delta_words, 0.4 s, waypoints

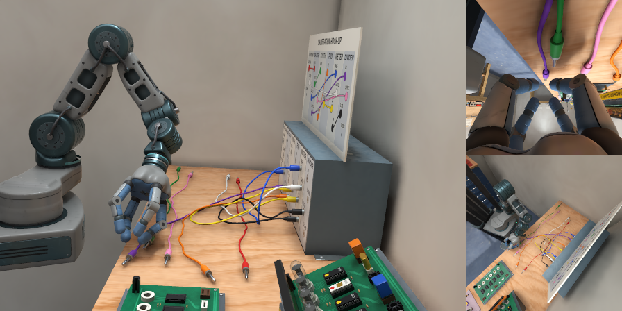R -191 392 884, -14 66 -74, 61 -53 -58, 33, tips 0 -26 158, 26 0 158, 0 26 157, -27 0 157. Base. Camera 447, 1 23 97, 100 -6 0

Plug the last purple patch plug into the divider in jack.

R right 1 down 29 near 13 tipaway 0 open 1i501500500m500501500r500500500 B500500500
